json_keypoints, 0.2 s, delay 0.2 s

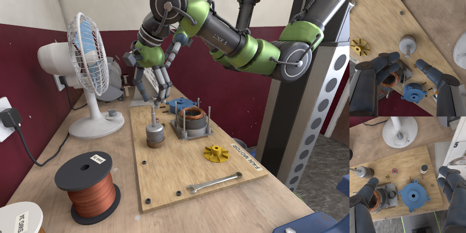R 537 -112 223, 57 -1 -82, -17 -98 -11, 114, tips 0 -66 146, 12 65 147, -12 65 147. L 646 118 167, 0 0 -100, 65 -76 -1, 30, tips 0 24 146, 12 -23 147, -12 -23 147. Base. Camera 721 562 322, -27 -86 -44, -95 32 -3
{"right": {"points": [467.8, -110.6, 321.5, 548.2, -46.5, 230.4, 524.9, -177.4, 215.9], "thumb": [0.0, -65.9, 145.8], "index": [11.5, 65.1, 146.5], "middle": [-11.5, 64.6, 146.6]}, "left": {"points": [646.5, 117.0, 286.8, 662.2, 98.5, 166.6, 630.0, 136.5, 166.9], "thumb": [0.0, 23.9, 145.7], "index": [11.5, -23.0, 146.6], "middle": [-11.5, -23.0, 146.7]}, "base": [0.0, 0.0, 0.000]}

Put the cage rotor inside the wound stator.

{"right": {"points": [467.8, -110.6, 321.6, 548.2, -46.4, 230.5, 524.9, -177.4, 216.0], "thumb": [0.0, -65.9, 145.9], "index": [11.5, 65.2, 146.4], "middle": [-11.5, 64.6, 146.5]}, "left": {"points": [644.9, 118.2, 257.6, 661.1, 98.5, 137.6, 628.7, 137.0, 137.5], "thumb": [0.0, 24.2, 145.8], "index": [11.5, -23.3, 147.0], "middle": [-11.5, -23.4, 146.8]}, "base": [0.0, -0.1, 0.000]}
